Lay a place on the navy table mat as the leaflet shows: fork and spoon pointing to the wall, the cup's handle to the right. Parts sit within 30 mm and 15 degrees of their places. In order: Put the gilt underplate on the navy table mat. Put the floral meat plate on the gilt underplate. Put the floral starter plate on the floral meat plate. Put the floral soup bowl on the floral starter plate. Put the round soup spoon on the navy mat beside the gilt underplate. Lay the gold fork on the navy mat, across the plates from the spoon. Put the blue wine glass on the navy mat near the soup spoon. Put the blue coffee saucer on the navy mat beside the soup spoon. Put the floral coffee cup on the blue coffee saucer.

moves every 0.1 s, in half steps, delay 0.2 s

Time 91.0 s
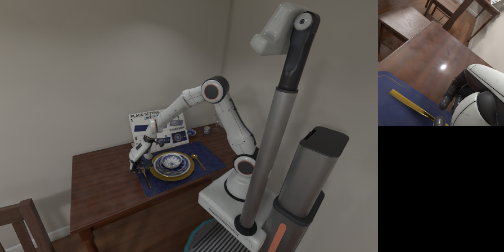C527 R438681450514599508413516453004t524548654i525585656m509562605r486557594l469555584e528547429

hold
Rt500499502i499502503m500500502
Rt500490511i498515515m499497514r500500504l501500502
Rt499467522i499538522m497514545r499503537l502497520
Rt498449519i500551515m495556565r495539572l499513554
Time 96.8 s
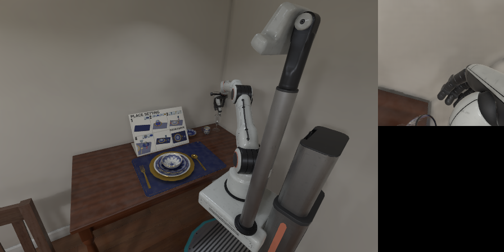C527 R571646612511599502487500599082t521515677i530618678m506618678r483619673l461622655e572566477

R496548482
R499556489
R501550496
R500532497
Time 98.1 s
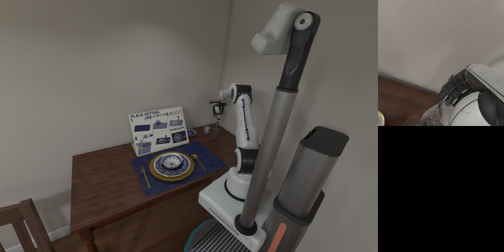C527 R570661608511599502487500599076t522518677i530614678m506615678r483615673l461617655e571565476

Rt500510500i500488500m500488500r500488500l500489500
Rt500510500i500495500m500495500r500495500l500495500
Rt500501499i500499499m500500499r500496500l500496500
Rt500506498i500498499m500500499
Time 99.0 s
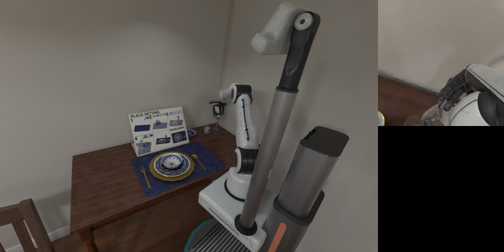C527 R570661608511599502487500599051t522530677i530601678m506602678r483597673l460600655e571565476

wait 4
R502498497
hold
R501498496
hold
hold
R500490497
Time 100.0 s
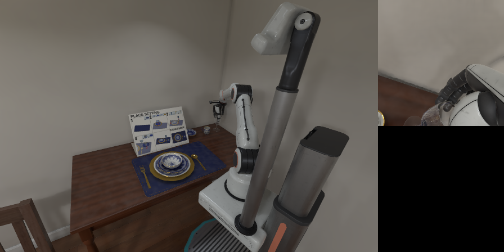C527 R570661608511599502487500599050t522530677i530600679m505601678r483595673l460597655e571565476

R499482494497500500500
R496466482488502499500
R493458464480506497500
R481460437470508497500
R468468414462510496500
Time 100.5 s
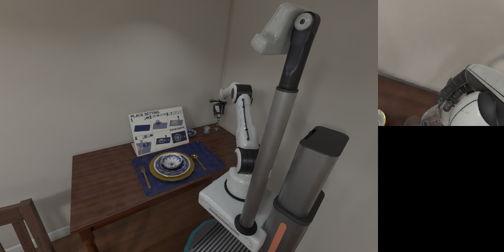C527 R570658606511599497488504599050t522530677i530600679m505601678r483595673l460597655e571565476

R457478403465512496500
R447486398470512497500
R436490400478510498500
R429492402488510499500
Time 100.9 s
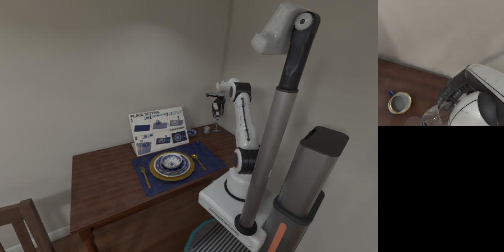C527 R563652588511596474496527596050t522530677i530600679m505601678r483595673l460597655e567561472

R427494402496510499500
R423494404500508500500
R418496406504508501500
R417498408508508499500
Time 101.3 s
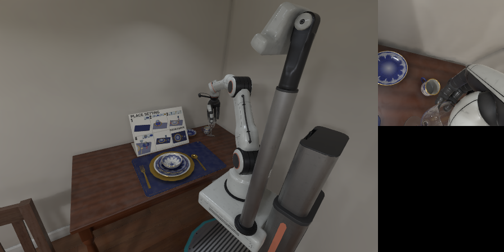C527 R548651567509593465504535594050t522530677i530600679m505601678r483595673l460597655e562551460

R414498408513508500500
R412498411516508499500
R411498413517506498500
R408502413520506498500
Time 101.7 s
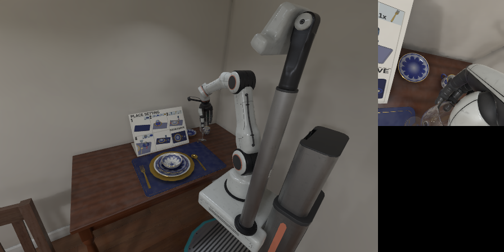C527 R529651548507596472510527596050t522530677i530600679m505601678r483595673l460597655e558541443

R411506416522506497500
R419512425522506497500
R437522444516506499500
R458530462510504500500
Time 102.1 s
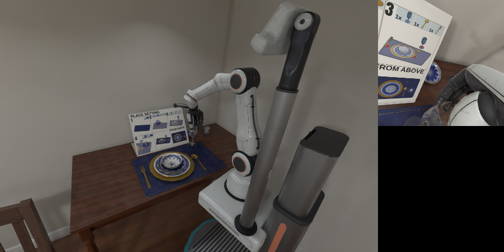C527 R509652531509599489516509598050t522530677i530600679m505601678r483595673l460597655e556537429

R481532482
R495528494
R502518501
R503508500
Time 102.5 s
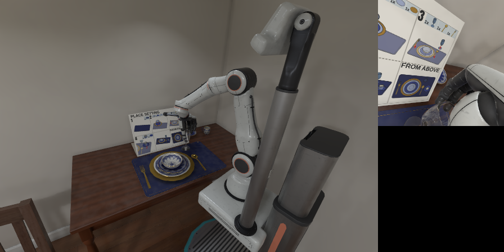C527 R498658522511599499519499598050t522530677i530600679m505601678r483595673l460597655e551537427

R503502500
hold
hold
R501498498
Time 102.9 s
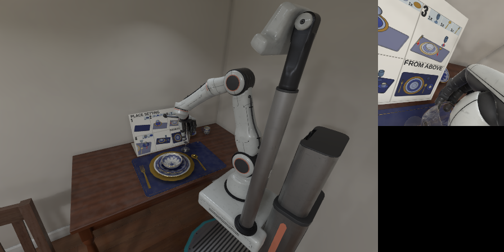C527 R498660522510599498519500598050t522529677i530600679m505601678r483595673l460597655e551538428

hold
Rt500513498i500492498
hold
hold
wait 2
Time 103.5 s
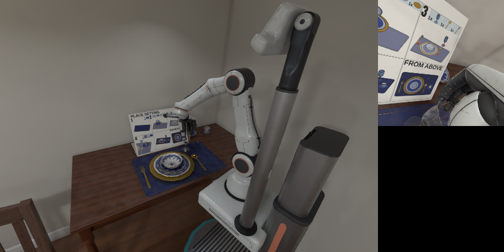C527 R498660522510599498519500598050t521529677i530600678m505601678r483595673l460597655e551538428

hold
Rt500509499i499495499m501497499
Rt500503500i500499500m500499500
Rt500499500i500501500m500501500r500501500l500501500
Rt500499500i500502500m500502500r500502500l500502500
Rt500498500i500502500m500502500r500503500l500503500
Rt500498500i500502500m500503500r500503500l500503500
Rt500495500i500507500m500506500r500508500l500508500
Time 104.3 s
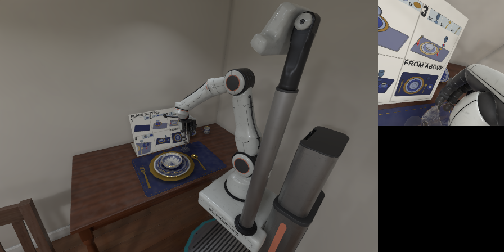C527 R498660522510599498519500598054t521527677i530602678m505603678r483596673l460599655e551538428

Rt500495500i500508500m500507500r500514500l500514500
Rt500497500
hold
hold
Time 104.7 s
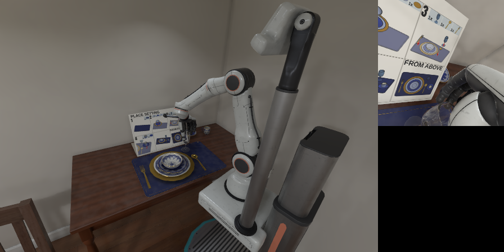C527 R498660522510599498519500598066t521522677i530609678m505610678r483608673l460611655e551538428

hold
Rl501500500
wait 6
R502500501
hold
hold
R503496500
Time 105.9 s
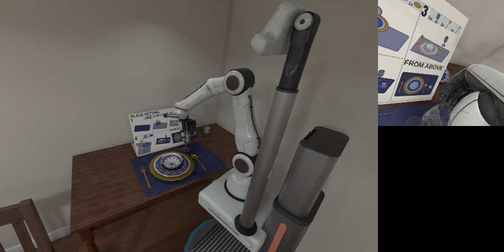C527 R498660523510599498519500598068t521522677i530610678m505611678r483611673l461614655e551538428

R503488500t501495500i500506500m500506500r500506500l500506500
R504478501t501489500i500511500m500511500r500511500l500511500
R504458501t500485500i500515500m500515500r500515500l501510500
R508440506500498500500t500483500i500516500m500516500r500516500l501510498
R522434524500490500500t500483499i500517499m500517499r500517500l500513495
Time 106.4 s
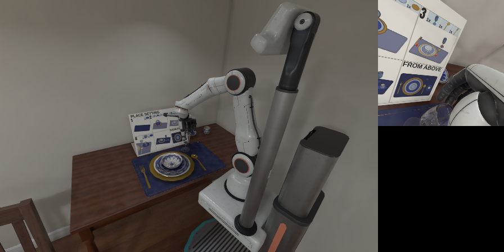C527 R499658523510599498519500598079t521517677i530616678m505617678r482617673l461621655e551538427

R540444549499482502500t500483499i500517499m500517499r500517500l500512495
R559460581500472503500t500485499i500512500m500516500r500516499l498516493
R568478598500464503500t500490499l498512494
R558490591502466504500i500504499l499508496
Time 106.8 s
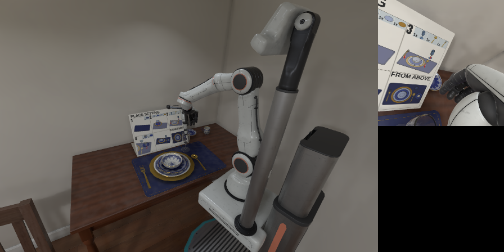C527 R503645529510600499511500599124t521494676i530639678m505639678r482640673l462635652e557536424

R543498574502470504500r500501500
R534502564502472504500
R531506565502474504500
R520512562502474504500
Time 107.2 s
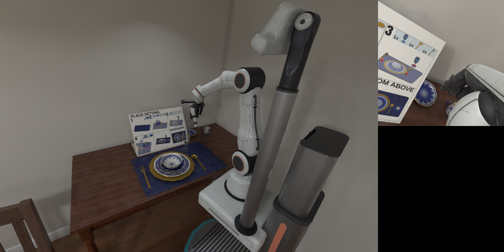C527 R515642547508600499485502599136t521485675i530647677m505649678r482650672l460647646e560536430

R511516557502472504500
R507520556502472504500
R507522556502470504500
R496536558501468506500
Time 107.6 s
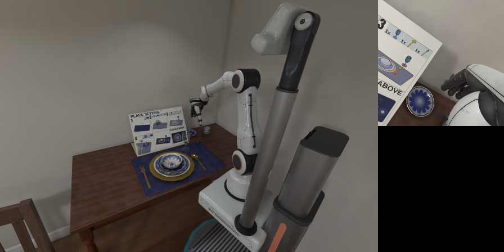C527 R520645561506600500464502593136t521484675i530648677m505649678r482650672l460647646e561540440

R480552558499464507500
R473566555498462506500
R469584547499466504500
R466602534501472506500
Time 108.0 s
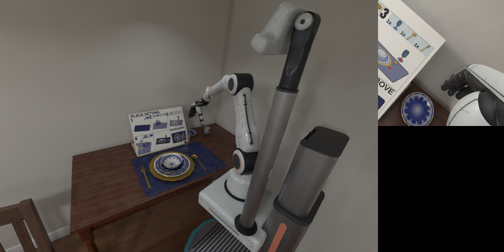C527 R519653574503600501441501581136t521484675i530648677m505649678r482650672l460647646e560549457

R474590518501482506500
R485564506500492503500
R493530499
hold
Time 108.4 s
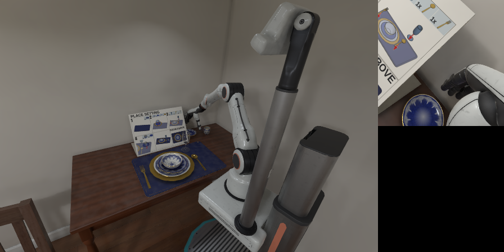C527 R513672583501600499425501566136t521484675i530648677m505649678r482650672l460647646e558563473

R500500497502500501500
hold
hold
hold
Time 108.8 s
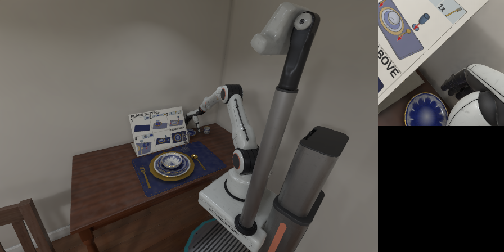C527 R512676583500600500424501565136t521484675i530648677m505649678r482650672l460647646e558565475

hold
R498498496
hold
hold
hold
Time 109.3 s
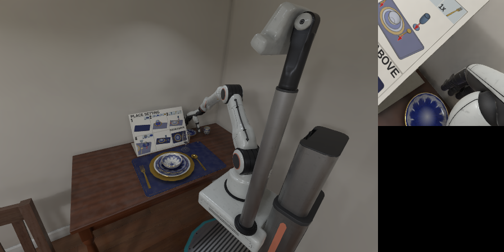C527 R512676583500600500424500565136t521484675i530648677m505649678r482650672l460647646e558565475

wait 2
R495510496
R488524496
R486540495
R491544498
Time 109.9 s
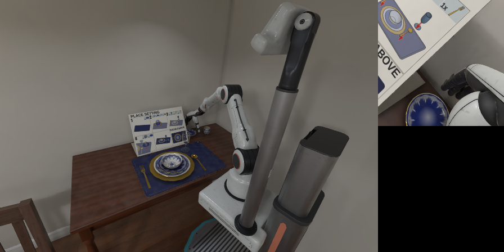C527 R511678583500600500424500565136t521484675i530648677m505649678r482650672l460647646e557565475

R496536499502500501500
R498520499
R501506498
hold
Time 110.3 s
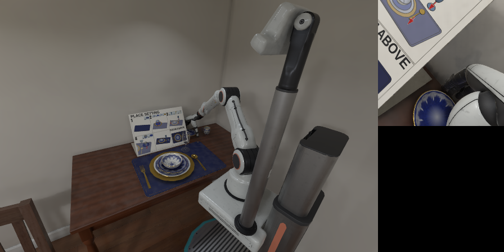C527 R509687583500600500424500565136t521484675i530648677m505649678r482650672l460647646e556569478

hold
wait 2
Rt500506502i500497501m500499500r500498500l500499500
Rt500511501i500489501m500494499r500493500l500495503
Rt500515501i500485501m500489500r500488500l500492504
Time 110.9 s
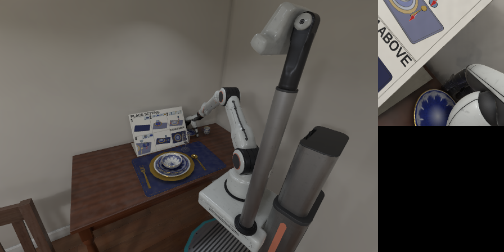C527 R509687583500600500424500565136t521484675i530648677m505649678r482650672l460647646e556570478

Rt500511500i500488500m500488500r500488500
Rt500504500i500504500m500488500r500488500l500494503
Ri500499500m500501500r500494500l500494503
Rt500507501i499495500m500503500
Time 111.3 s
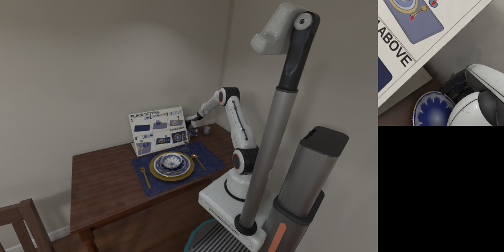C527 R509687583500600500424500565115t521499677i530634678m505636678r483636672l460639650e556570478

Rt500514501i499490500m500501500
Rt500515501i500492501m500498500
Rt501515501i500489501m500496500
Ri500488501m500496500r500498500l500499501
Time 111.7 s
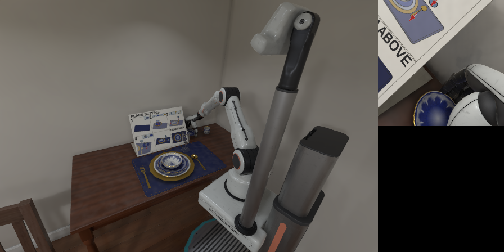C527 R509687583500600500424500565112t521502677i530634678m505637678r483632672l460633653e556570478

hold
hold
R500490497
R502478497500502500500
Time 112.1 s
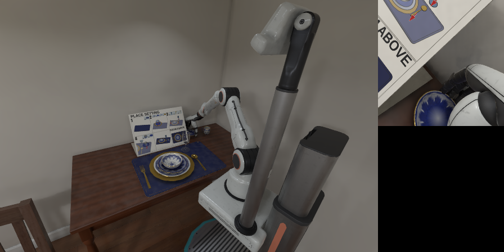C527 R509687583500600500424500565111t521503677i530634678m505636678r483630672l461632653e556570478

R511456493497508498500
R520438488493516492500
R532436479489528489500
R542444472485538486500
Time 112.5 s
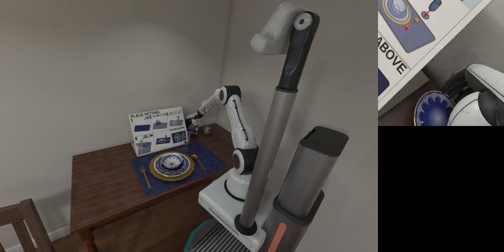C527 R511681582501600498427502568111t521503677i530634678m505636678r483630672l460632653e556567476

R550452468483546486500
R554462463480552487500
R556472457479554488500
R556476455480556490500
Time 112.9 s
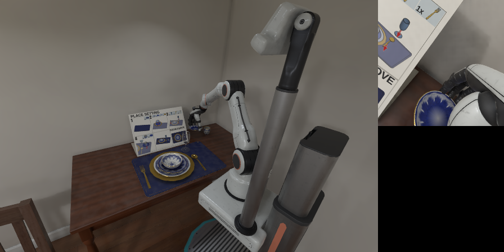C527 R521670575506599485452516586111t521503677i530634678m505636678r483630672l460632653e557558468

R554480451482558491500
R552484447484560495500
R549488444487558497500
R545490439488560499500
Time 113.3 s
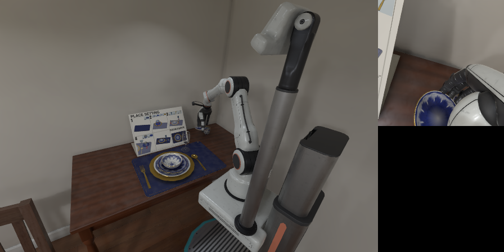C527 R532665564500595469495531595111t521503677i530634678m505636678r483630672l460632653e559552461

R540494435491560498500
R534496433494560498500
R530498429498562496500
R525500426502562494500
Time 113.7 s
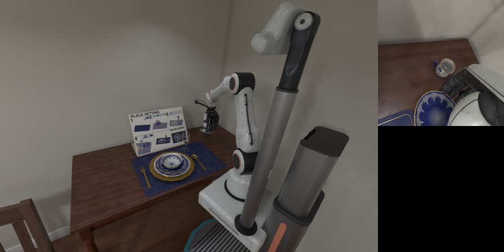C527 R540664550484593467538537585111t521503677i530634678m505636678r483630672l460632653e561546452

R517502422503560492500
R511506420505558491500
R506510421504558488500
R499512420504558485500
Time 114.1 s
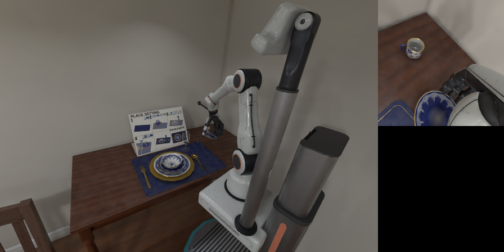C527 R544664535474595481574532559111t521503677i530634678m505636678r483630672l460632653e562539440

R491516420503558480500
R487522419503558477500
R483532421501554476500
R481546427498550476500
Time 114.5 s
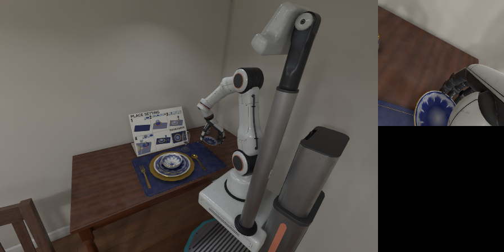C527 R544667519481598497596519521111t521503677i530634678m505636678r483630672l460632653e560537432

R481558440496542479500
R486564459494530485500
R493556477495516494500
R497542490
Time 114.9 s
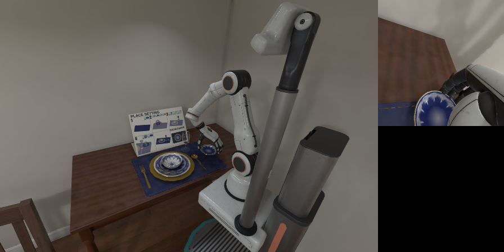C527 R540678505498600502599502486111t521503677i530634678m505636678r483630672l460632653e551541439

R500526497
R501512498
R501504498500500500500
hold
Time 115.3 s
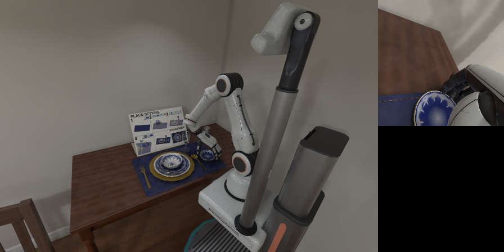C527 R540686503500600500598500481111t521503677i530634678m505636677r483630672l460632653e545546445

hold
R501498498500500500500
hold
hold
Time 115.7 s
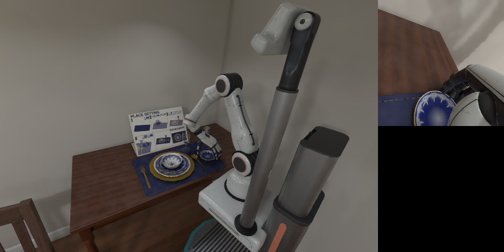C527 R540686503501600500598499481111t521503677i530634678m505635678r483630672l460632653e545546446

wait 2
Rt501508500i499493501m500499500
Rt500501500i500499500m500499500
Rt500499500i500501500m500501500r500501500l500501500
Rt500499500i500502500m500502500r500502500
Rt500499500i500502500m500503500r500503500l500502499
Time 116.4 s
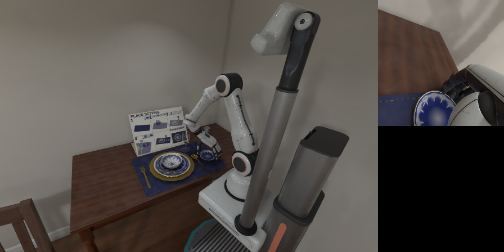C527 R540686503501600500598499481113t521501677i530635678m505635678r483630672l460632653e545546446

Rt500498500i500502500m500503500r500503500l500503499
Rt500491500i500507500m500508500r500511500l500508496
Rt500488499i500507501m500510500r500515500l500513494
Ri499504501r500510500l499512494
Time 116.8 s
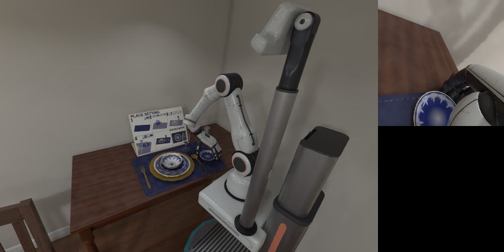C527 R540686503501600500598499481119t521498677i530638678m505639678r482633673l461633653e545546446

Ri499503500m500502500r500505500
Rt500498500
Rl500502499
hold
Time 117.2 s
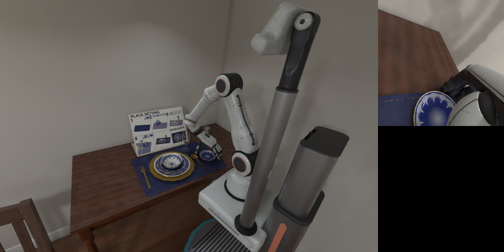C527 R540686503501600500598499481136t521487676i530645678m505647678r482647673l461644648e545546446

hold
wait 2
R502500501
R502500501500500503500
R503500500
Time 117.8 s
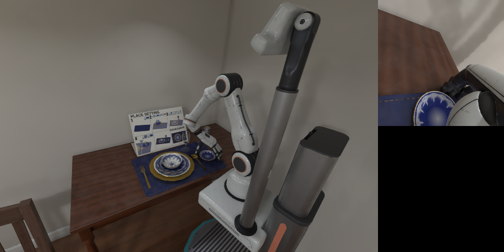C527 R540686503501600500598499481136t521486676i529644678m505647678r482648673l460646647e545546446

Rm501499500
hold
hold
R500492500t500507501i500498500m500494501r500495500l500496502
R501480498t500512501i500492500m500489501r500490500l500492504
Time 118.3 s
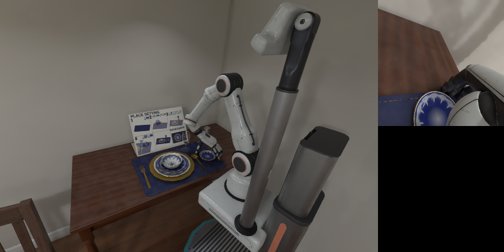C527 R540686503500600500598500481136t521486676i529644678m505647678r482648673l460646647e545546446

R504456501500494503500t500513500i500492499m500488500r500488500l500492504
R506438505501488508500t500510499m500489499r500488500
R511432519502474517500t500510500i501494499m500489500r500488500l500494503
R518436532500460523500t500513500i500489500m500488500r500488500l500492503
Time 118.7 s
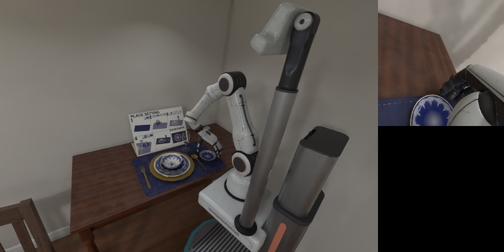C527 R540679504498600500599502484113t522500677i529635678m506635678r482636673l460637651e547544443

R522448547498446529500t500513500i500488500m500488500r500488500l501490503
R521464557495438529500t500509500i500488500m500495500r500495500l500489501
R518474568494434524500t500503500i500495500m500495500r500495500l499498500
R513480574494436518500t500502500i500495500m500496500r500496500l499500499
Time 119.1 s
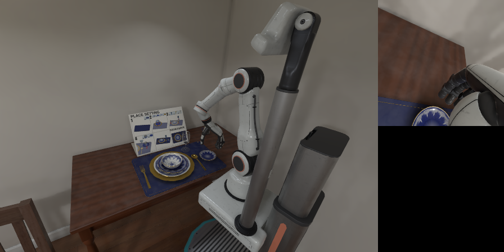C527 R543667512479598495596521518084t521515677i530622678m506619678r482620673l462623656e560537429

R510486581495436514500i500499500m500499500l500498499
R508490587497434508500t500499500i500499500m500499500r500499500l500500499
R503492596500432503500t500502500i500498500m500499500l500498500
R499494606504430501500t500507500i500496500m500497500
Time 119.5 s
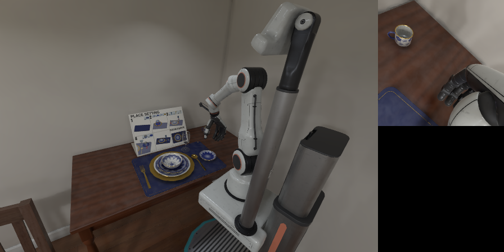C527 R546663527473593476572536560078t522518677i530617678m506617678r482616673l461620655e564537432

R497496612510430497500t500502500i500499500m500499500
R494498615516430495500t500498500
R493502613522434497500
R494506609528438499500
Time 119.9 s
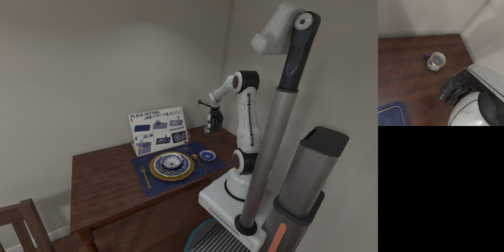C527 R547662551490594468530534589072t522521677i530614678m506615678r482616673l461619655e564543447

R494508599529446502500
R495510585528456507500
R496514573527462508500
R498516564524468508500
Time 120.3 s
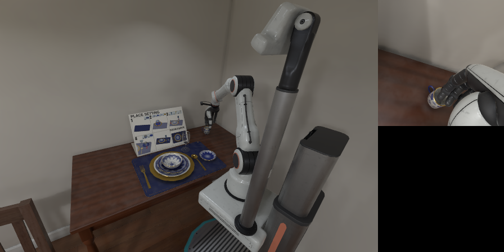C527 R547663575503598483485518597076t521518677i530615678m506615678r482616673l461619655e564550460

R498516552519476508500
R497514533515484507500
R496508515
hold
